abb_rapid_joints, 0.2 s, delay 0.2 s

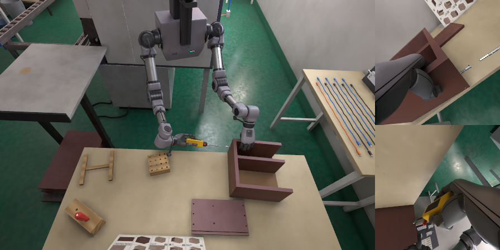R joints 31 3 67 66 -97 142, 590 -75 848, 40 92 0, -58 26 -77, 35, tips 16 23 124, 23 72 125, 5 73 125, -13 72 122, -32 67 109. L joints 41 -5 65 10 -71 -22, 695 183 869, 2 0 -100, -92 40 -1, 11, tips 14 -35 123, 22 -60 125, 5 -61 125, -12 -61 122, -31 -60 109. Torso joints 431. Base. Camera 1161 -343 1855, -57 21 -79, 30 95 3
T_ROB_R: MoveAbsJ [31.1,2.8,67.4,65.8,-97.0,142.2], vmax, fine, tool0;
T_ROB_R: g_MoveTo 35.0;
T_ROB_R: Set_thumb [15.9,22.5,124.0];
T_ROB_R: Set_index [22.8,72.4,125.2];
T_ROB_R: Set_middle [5.0,72.6,125.4];
T_ROB_R: Set_ring [-13.0,71.7,121.8];
T_ROB_R: Set_little [-32.3,67.1,109.0];
T_ROB_L: MoveAbsJ [41.5,-5.0,65.0,9.6,-71.2,-21.9], vmax, fine, tool0;
T_ROB_L: g_MoveTo 10.9;
T_ROB_L: Set_thumb [14.4,-34.5,123.5];
T_ROB_L: Set_index [21.6,-60.3,124.9];
T_ROB_L: Set_middle [5.0,-60.6,125.1];
T_ROB_L: Set_ring [-12.0,-60.5,122.0];
T_ROB_L: Set_little [-30.8,-60.1,109.4];
Set_torso [431.5];
Set_base [0.0,0.0,0.0];

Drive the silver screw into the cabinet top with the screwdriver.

T_ROB_R: MoveAbsJ [33.0,0.4,65.1,63.5,-96.0,142.2], vmax, fine, tool0;
T_ROB_R: g_MoveTo 20.1;
T_ROB_R: Set_thumb [23.3,77.6,93.0];
T_ROB_R: Set_index [19.8,39.2,111.2];
T_ROB_R: Set_middle [5.0,51.8,117.4];
T_ROB_R: Set_ring [-13.1,63.6,119.8];
T_ROB_R: Set_little [-32.5,66.9,109.0];
T_ROB_L: MoveAbsJ [40.3,-5.0,65.4,9.3,-71.1,-21.4], vmax, fine, tool0;
T_ROB_L: g_MoveTo 0.0;
T_ROB_L: Set_thumb [24.8,-86.8,86.0];
T_ROB_L: Set_index [19.6,-30.3,108.9];
T_ROB_L: Set_middle [5.0,-42.7,116.2];
T_ROB_L: Set_ring [-11.0,-50.7,118.2];
T_ROB_L: Set_little [-30.8,-54.1,108.6];
